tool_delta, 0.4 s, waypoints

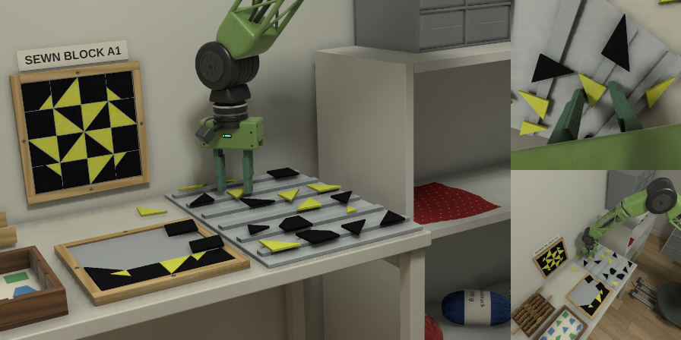R -61 422 1384, 0 100 0, -94 0 33, 42. Base. Camera 442, -1 27 96, 100 5 0

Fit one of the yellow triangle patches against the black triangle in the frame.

R500500502500500499488 B500500500
